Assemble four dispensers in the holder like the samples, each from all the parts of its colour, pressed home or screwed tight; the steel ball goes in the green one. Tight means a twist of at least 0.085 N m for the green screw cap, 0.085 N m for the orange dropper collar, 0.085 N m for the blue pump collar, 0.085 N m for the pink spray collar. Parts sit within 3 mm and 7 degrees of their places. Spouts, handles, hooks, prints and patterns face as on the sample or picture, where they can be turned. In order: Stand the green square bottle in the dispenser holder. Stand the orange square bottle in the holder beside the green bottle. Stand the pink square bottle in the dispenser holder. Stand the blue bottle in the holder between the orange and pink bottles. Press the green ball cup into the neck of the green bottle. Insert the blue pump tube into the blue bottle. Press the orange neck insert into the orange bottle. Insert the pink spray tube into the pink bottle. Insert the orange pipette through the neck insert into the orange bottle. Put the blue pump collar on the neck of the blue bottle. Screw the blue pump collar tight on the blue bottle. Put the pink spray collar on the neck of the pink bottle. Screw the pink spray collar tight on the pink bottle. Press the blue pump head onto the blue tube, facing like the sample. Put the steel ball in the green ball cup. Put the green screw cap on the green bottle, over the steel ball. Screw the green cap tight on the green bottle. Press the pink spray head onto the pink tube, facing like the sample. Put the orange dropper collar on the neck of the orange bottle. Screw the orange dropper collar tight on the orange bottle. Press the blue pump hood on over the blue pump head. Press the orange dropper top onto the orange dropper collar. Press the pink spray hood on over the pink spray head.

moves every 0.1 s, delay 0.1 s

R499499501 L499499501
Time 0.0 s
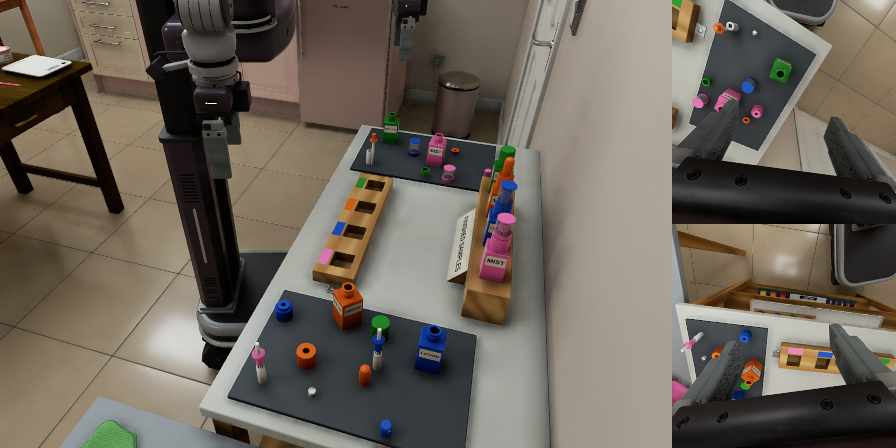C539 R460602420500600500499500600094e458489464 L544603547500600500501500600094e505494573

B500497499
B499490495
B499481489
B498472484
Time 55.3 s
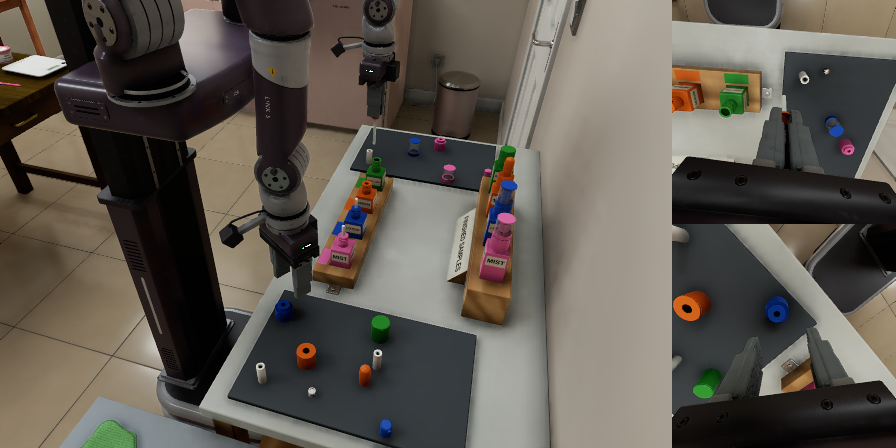C539 R485647394501600502435499576049e479520395 L525623504500600500542500591008e514497506

R496504494499494500500 L493485439
L492489437
L491495441
L493502451
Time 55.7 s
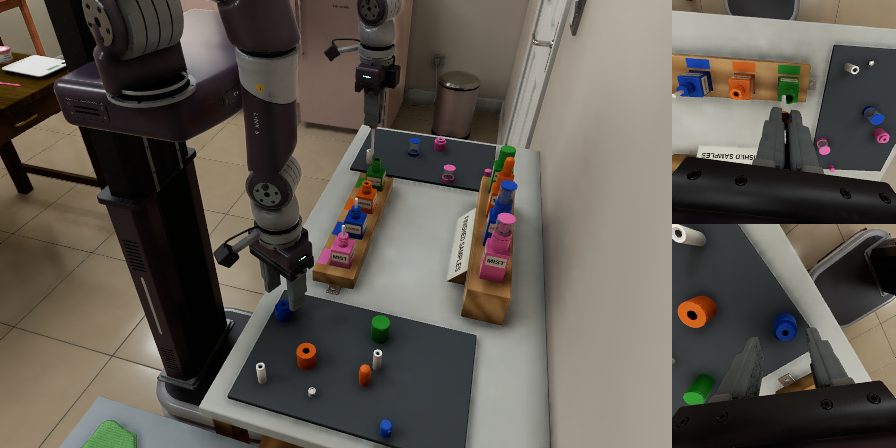C539 R482650390501600501427499568049e476523394 L522617478500600501542499591008e505493489

L495507464
L497509481
L498508494
hold
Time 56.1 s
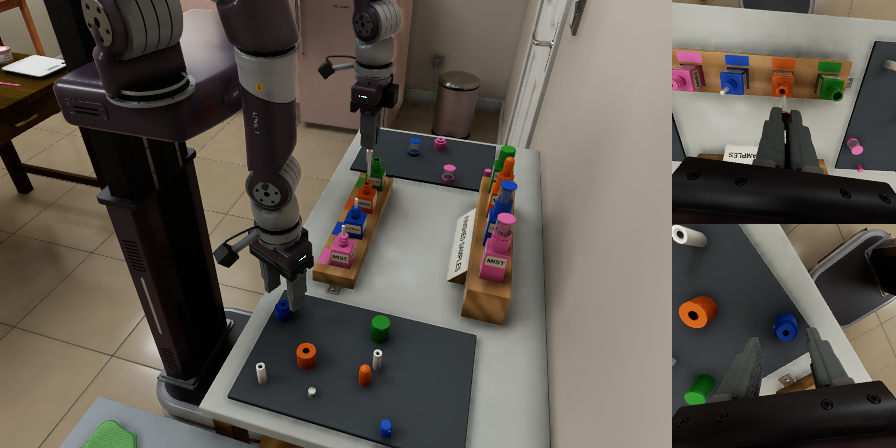C539 R483650390501600501427500568049e476523394 L519619462500600500542500591008e502496479

L499500501
hold
hold
hold
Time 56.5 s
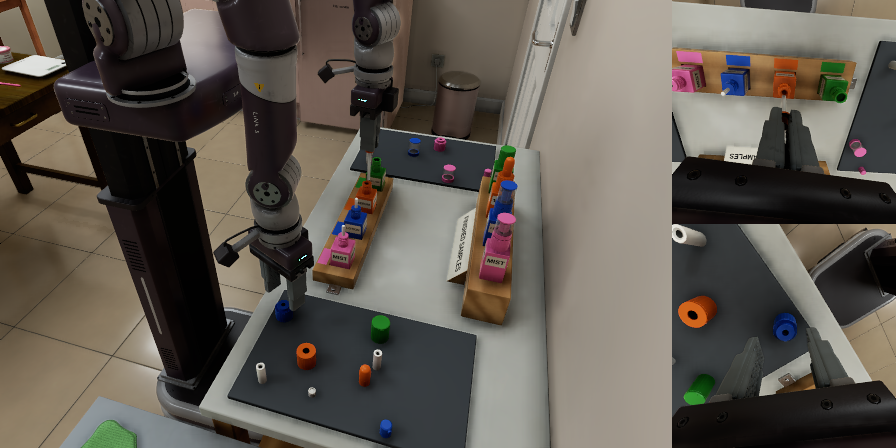C539 R482650390501600501427500568049e476523394 L519620462500600500542500591008e502497478

hold
hold
Re515500491 Le507497493
hold
R500500501
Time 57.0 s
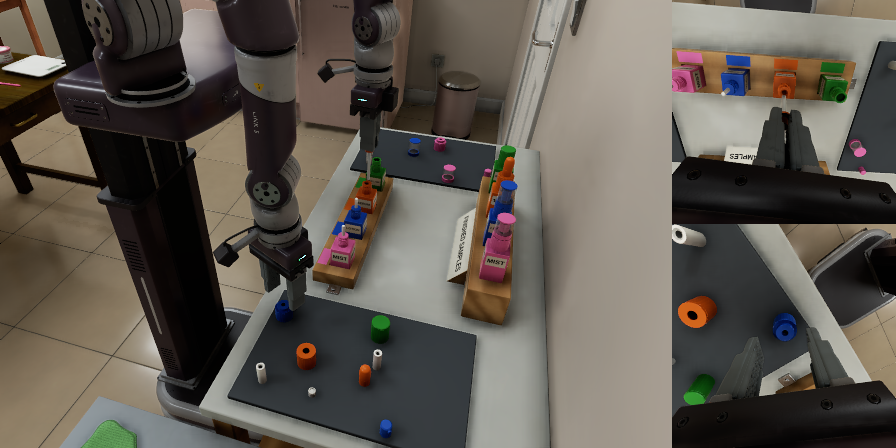C539 R482650390501600501427500568049e476523394 L519620462500600500542500591008e504496477

hold
hold
R497502501499500500500 L498503502
R496508501 L497507502
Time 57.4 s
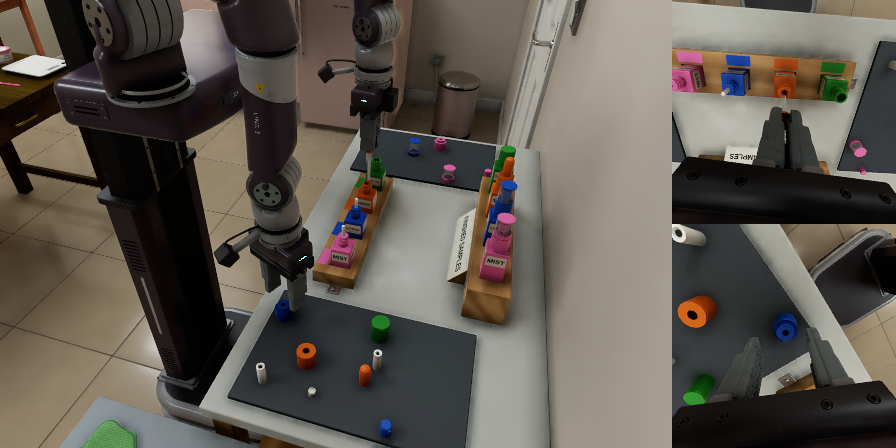C539 R483650390501600501427500568049e476523394 L519621462500600500542500591008e504496477

R496515500499500500500 L498510501
R497520500 L499513501
R498518501 L499518501
R499512501 L500523501
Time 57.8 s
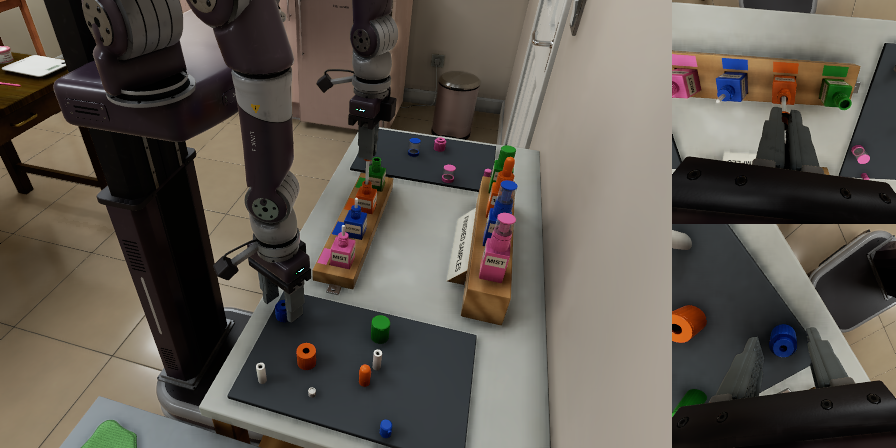C539 R481658390500600500427500568049e474530395 L519626462500600500542500591008e506500475

R499506501 L499524501
L499524501500500499500
R499499501 L499520502
L499512501
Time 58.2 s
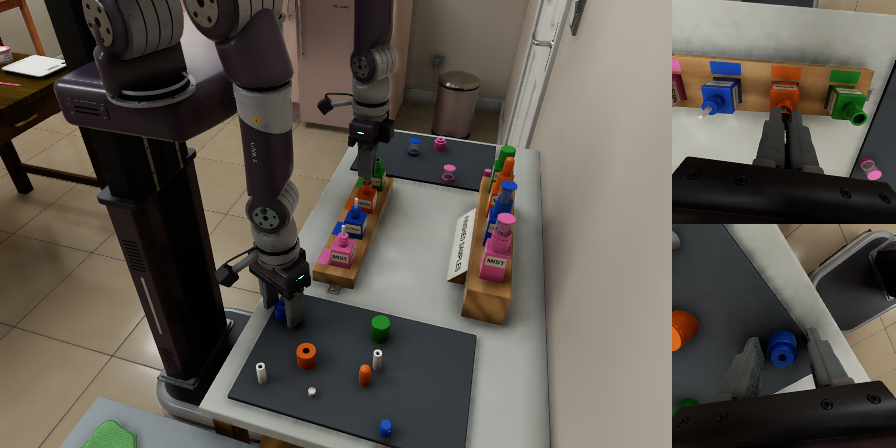C539 R481660390500600500427500568049e473534396 L519637462500600500542500591008e510510471

L500506501
hold
hold
hold
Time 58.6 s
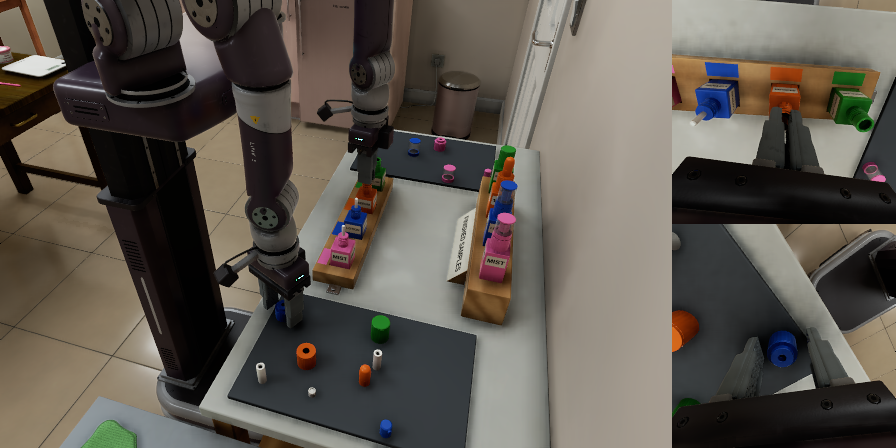C539 R481660390500600500427500568049e473533396 L519639462500600500542500591008e511513470

hold
R500499501500500500471 L499501501500500500540
L499501501500500500540
L499500501500500500526
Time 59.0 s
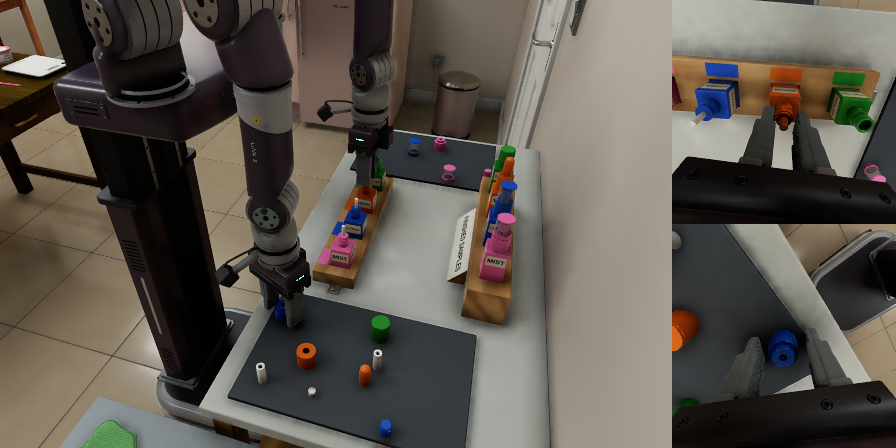C539 R481660390500600500427500568031e474534395 L519640462500600500542500591038e511513469

hold
L499498502
L499493502
L499485501
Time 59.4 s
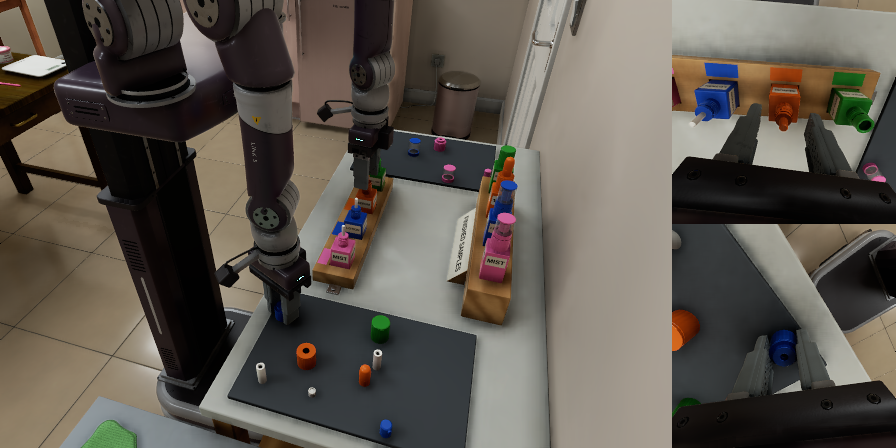C539 R481660390500600500427500568029e474533395 L519639463500600500542500591049e511513469

L499486501
hold
hold
hold
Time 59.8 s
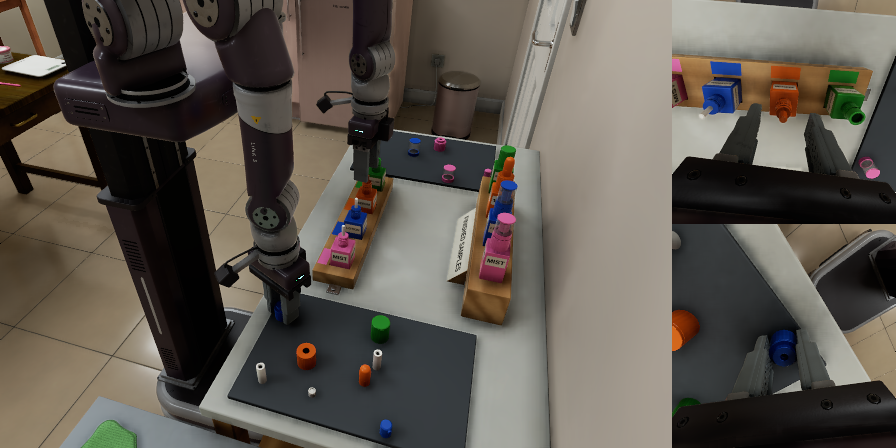C539 R481660390500600500427500568029e474533395 L518635463500600500542500591049e510509471

R500497501e495499506 L502497504500499500500
R500491502499498500500e495493507 L510489516500495500500e500498503
R502482506500495500500 L520487529500491500500
R505469512500488500500e501472511 L530497542499487500500e511495517
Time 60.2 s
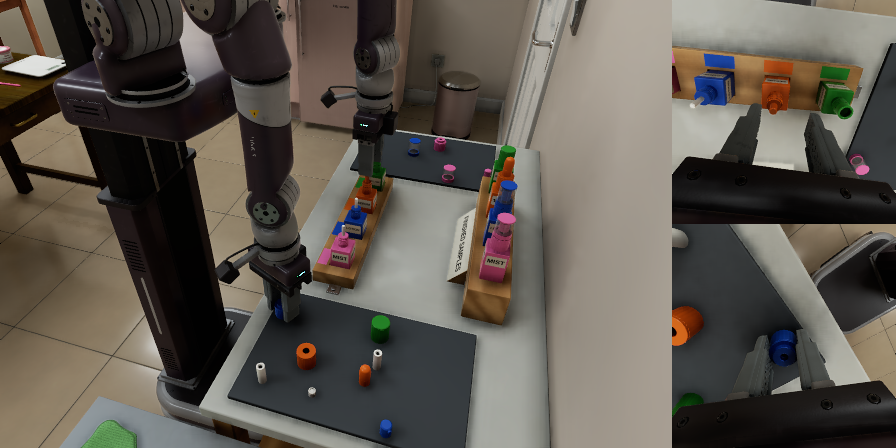C539 R481657391500600499425501566029e472532397 L522632467500600501538499593049e511507473

R511462519500480500500 L535509549500484500500
R516462529501469501500e504465525 L537513553499483501500
R520467536501460501500e502471532 L538513552499483500500e519508525
R521471540501456500500 L537513551500483499500
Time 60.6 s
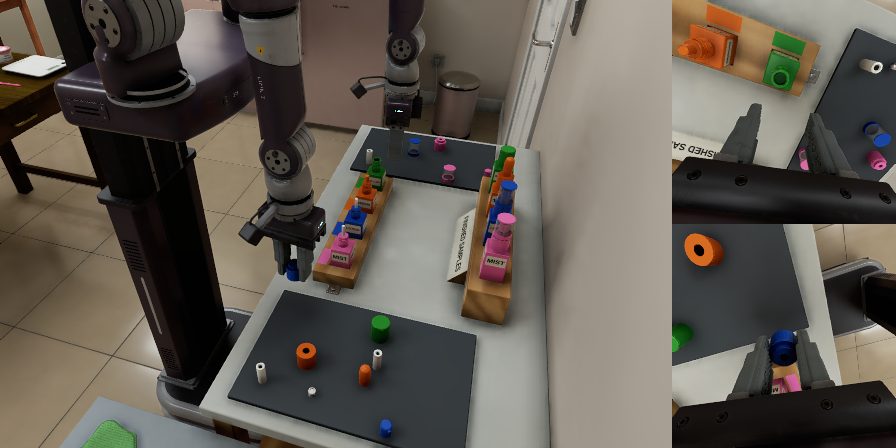C539 R488642400500600498406501534029e473518406 L538636487499600500514500599049e524509490

R522475540501455500500 L537514551500483500500
R523480539501455501500 L537514551500483500500
R523484540502455501500 L536515552501483499500
R524489540502455500500 L537515551501483499500
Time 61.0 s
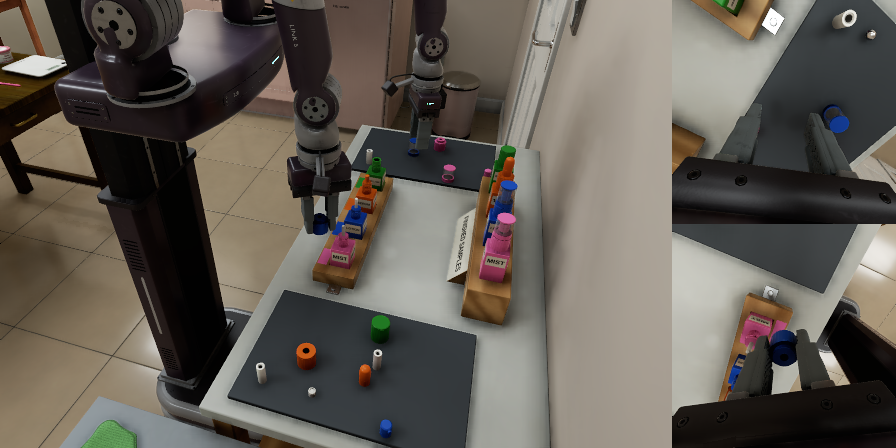C539 R498632417500600499405499467029e475509419 L554643509499600499488501599049e533517509

R524493540501455500500 L535514549501484499500
R523494539501455500500 L530512542501486499500
R521497536502457500500 L523509533501489499500
R517504529502466499500 L514505520501493499500
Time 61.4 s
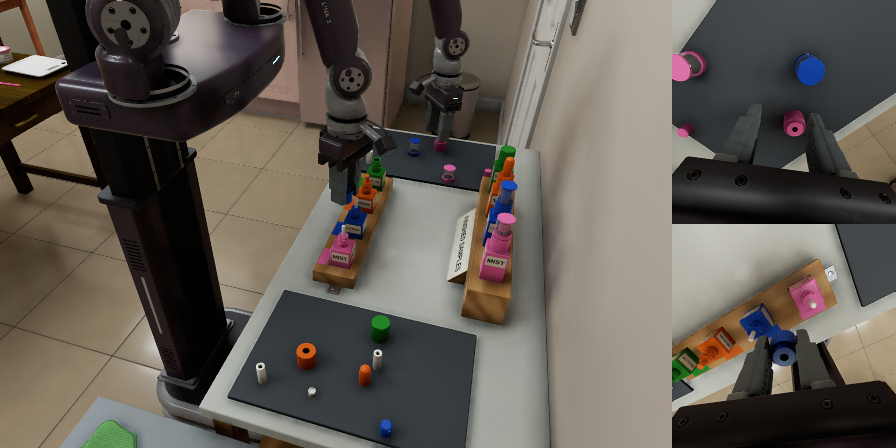C539 R509628435500600499447499415029e479508430 L569649528499600499466500594049e538528524

R512508520501477499500 L506502509501497499500
R505509509501488500500 L502499503
R501506502501496500500
R500502500500499499500
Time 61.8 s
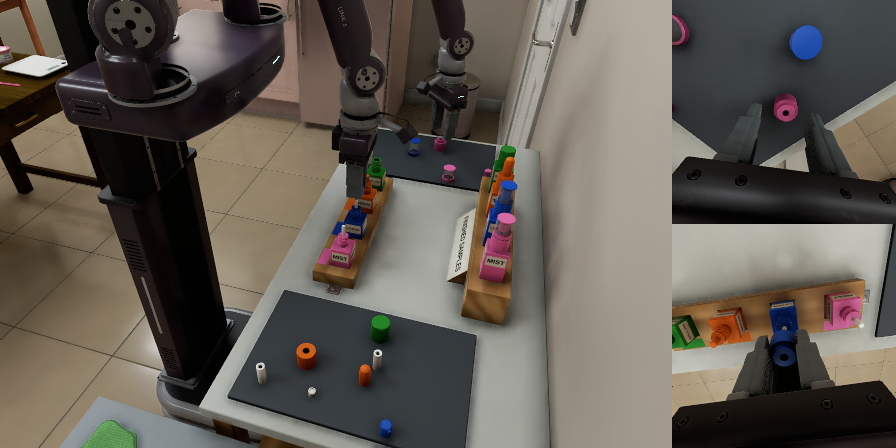C539 R514632442500600500474500403029e483512436 L572650533500600500462500593049e538532528

hold
R498500500
hold
hold
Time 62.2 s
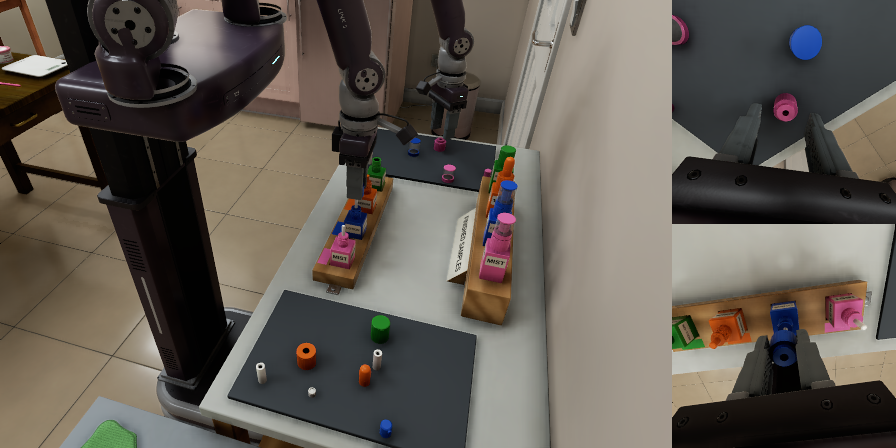C539 R514632442500600500475500403029e483512436 L572650533500600500462500593049e538532528

L499499499
R499499498 L499499498
R499499497 L498499497
L498498498
R498499499
